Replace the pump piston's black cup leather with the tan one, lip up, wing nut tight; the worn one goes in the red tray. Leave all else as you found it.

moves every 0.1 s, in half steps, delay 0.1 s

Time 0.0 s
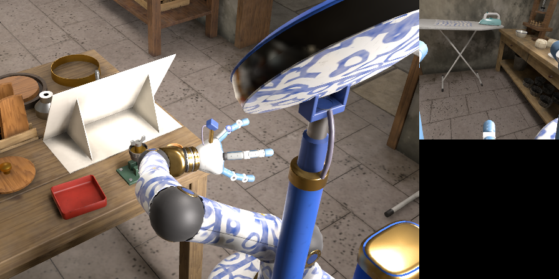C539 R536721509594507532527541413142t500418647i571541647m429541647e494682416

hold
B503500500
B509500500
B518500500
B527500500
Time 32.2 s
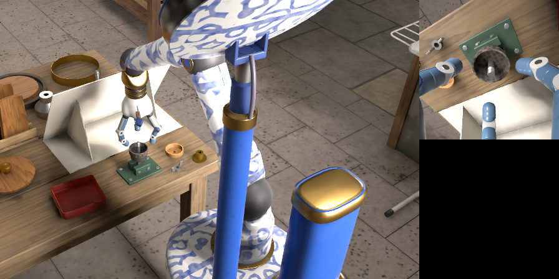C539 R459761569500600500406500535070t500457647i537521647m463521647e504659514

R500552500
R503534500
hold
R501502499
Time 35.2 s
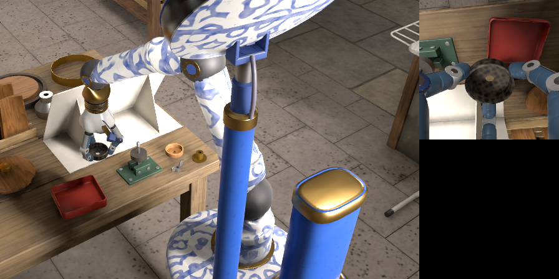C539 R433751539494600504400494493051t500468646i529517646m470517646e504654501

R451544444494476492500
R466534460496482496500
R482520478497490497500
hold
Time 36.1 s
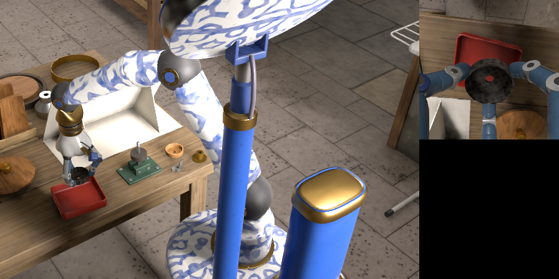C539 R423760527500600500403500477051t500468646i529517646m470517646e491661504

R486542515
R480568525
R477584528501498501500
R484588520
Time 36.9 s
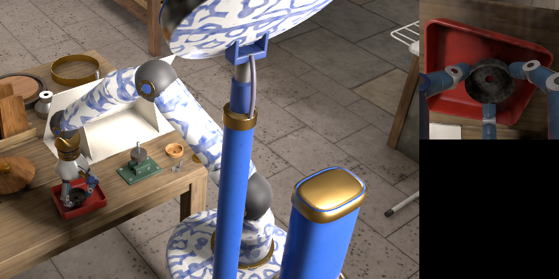C539 R417787533500600500403500476051t500468646i529517646m470517646e479675512

R501506501
hold
R500500500
Rt500511497i485492495m515492495
Rt500504499i495497499m505497499
Rt500499500i501500500m499500500
Rt500499500i501501500m499501500
R500500500t500498500i502501500m499501500
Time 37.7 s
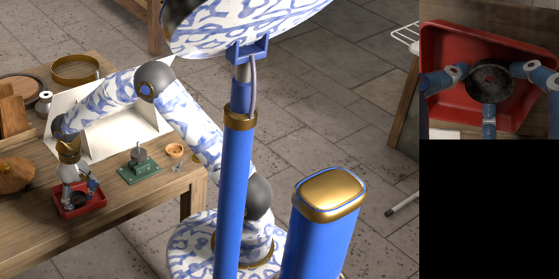C539 R417789533500600500403500476054t500466646i530518646m469518646e478676512

Rt500498500i502501500m499501500
Rt500496500i503502500m497502500
Rt500497500
Rt500497500m499501500
hold
R500498500
R500488500t500499500m499500500
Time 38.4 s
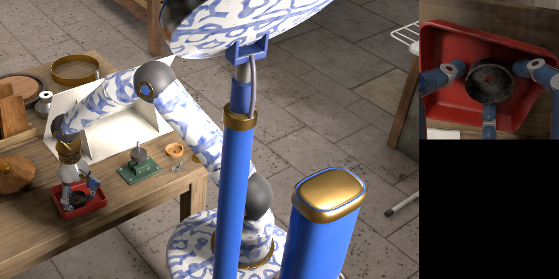C539 R417789533500600500403500476062t500461646i534520646m466520646e478676512

R500472500
R500452500
R501434501500502500500
R504418504500504503500
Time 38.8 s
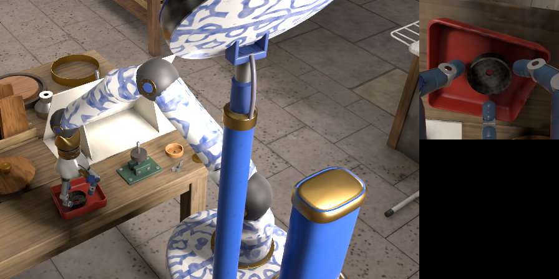C539 R417783533500600500403500476063t500461646i534520646m466520646e480673511

R509410508503506506500
R520402516506512514500
R533396526509520522500
R549398538512524525500
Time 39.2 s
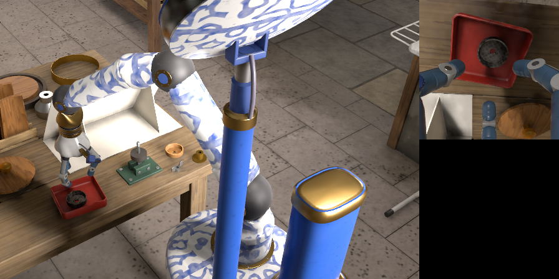C539 R419764535494600503402494481063t500461646i534520646m466520646e490663506

R558408549514526526500
R570430560515526525500
R583450569518526522500
R589468575518526522500
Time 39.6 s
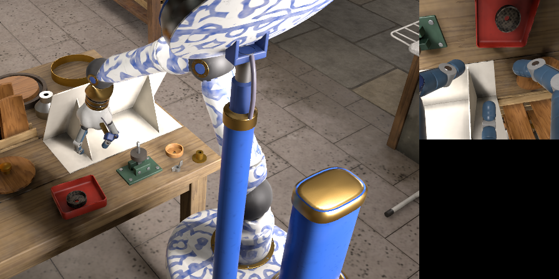C539 R432744546476596516403476498063t500461646i534520646m465520646e510651497

R590480576518524519500
R592492581509524508500
R590502582496526496500
R588516582487526488500
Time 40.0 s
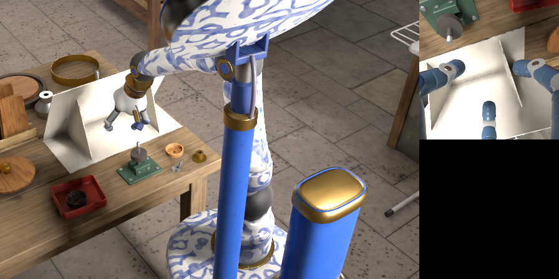C539 R451739563468589532408463513063t500461646i534520646m465520646e522647491

R586528581481526482500
R580544575477526481500
R572562570475526480500
R560582559475526482500
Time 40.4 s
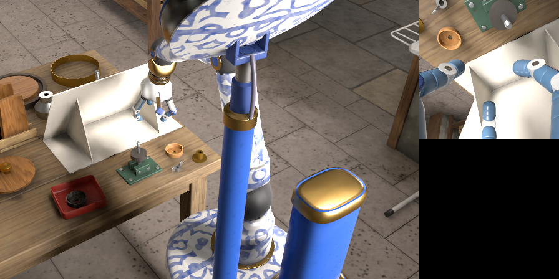C539 R470745580484596524409476535063t500461646i534520646m465520646e519650502

R547594544474526487500
R535590533478522491500e460550575
R525576523484518491500e467546559
R516556515490512493500e482534543
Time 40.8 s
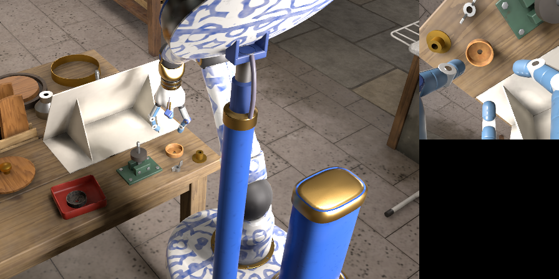C539 R482764590496600506416494554063t500461646i534520646m465520646e510661521

R510536510493508496500e490524529
R506516505
hold
hold
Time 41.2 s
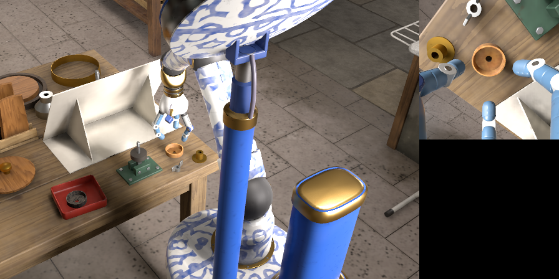C539 R484773593500600500420500560063t500461646i534520646m465520646e507666528

hold
R500520500t500497500i503501500m498501500
R501540501
R500556503t500498500
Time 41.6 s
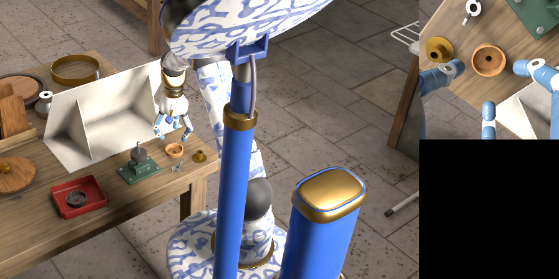C539 R485774593500600500420500559064t500460646i534520646m465520646e507667529

R499562501
R500554500
R501540499
R501520499
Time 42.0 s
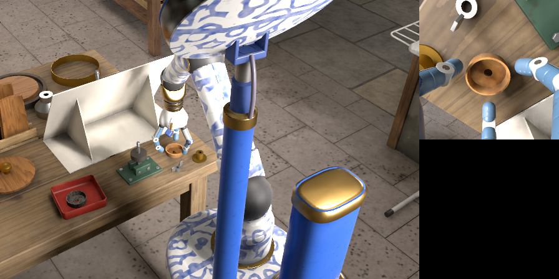C539 R484787593500600500420500559068t500458646i536521646m464521646e505672534

R500506500
hold
hold
Rt500505500i496498500m504498500
hold
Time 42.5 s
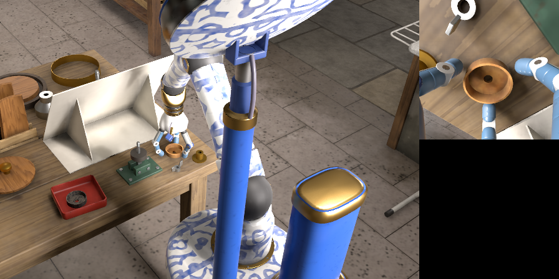C539 R485790593500600500420500559068t500458646i536521646m464521646e504674535

Rt500505500i496498500
Rt500505500i496498500m504498500
Rt500505500i496498500m504498500
Rt500505500i496498500m504498500
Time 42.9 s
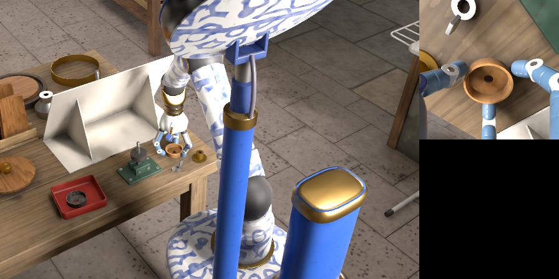C539 R485790593500600500420500559057t500465646i532518647m468519646e505673535

Rt500502500i496498500m500499500
Rt500503499i495497499m504497499
Rt500509497i489493496m512493496
Rt500515495i482489493m519489493
R500490500t500515495i482489493m519489493
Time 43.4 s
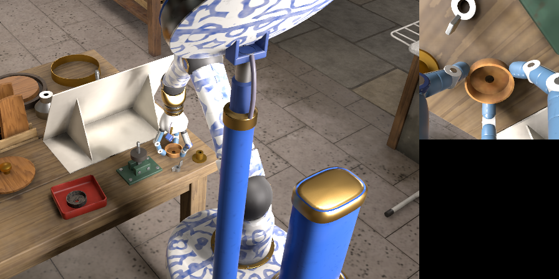C539 R485790593500600500420500559053t500467646i529517647m469517646e505673535

R500474500
R500454500
R500434500
R494420495500498500500i482490493
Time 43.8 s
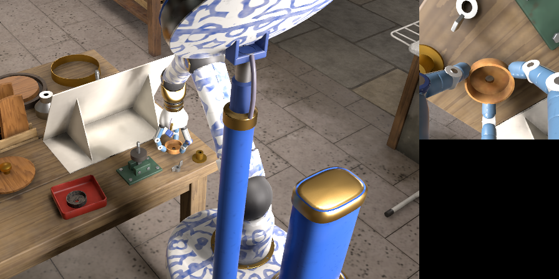C539 R485784593500600500420500559051t500468646i529516646m470517646e506671533

R487414488499494501500
R480406484499488501500
R475400480499486499500
R469398474499484499500
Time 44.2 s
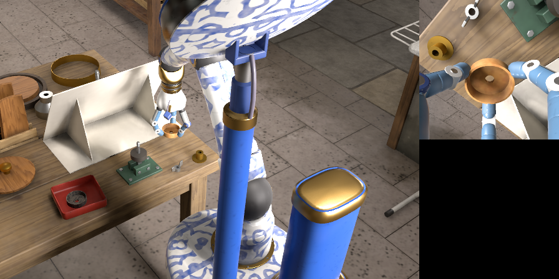C539 R482765591499600501417499555051t500468646i529517646m470517646e509663524

R465400470499484499500
R458412463499484499500
R445432454499484499500
R437462447499484501500
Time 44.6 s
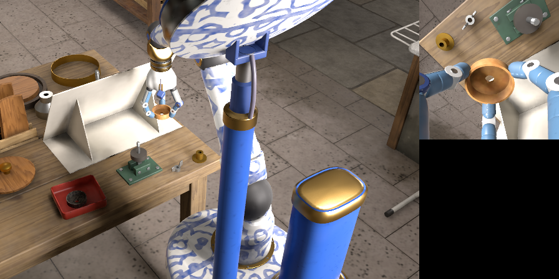C539 R475744584500600501411500545051t500468646i529517646m470517646e511657515

R437492447499486501500
R448510454500490500500
R462512467499494499500
R478506482499496501500
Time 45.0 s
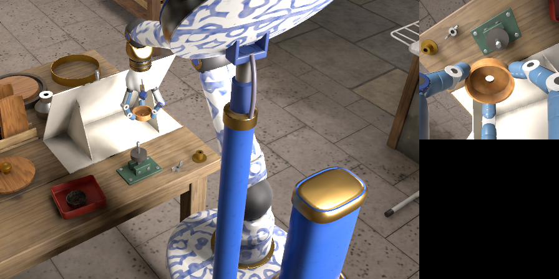C539 R461741573500600501407500536051t500468646i529517646m470517646e509656510

hold
R499500499
hold
hold
R500520497500500497500
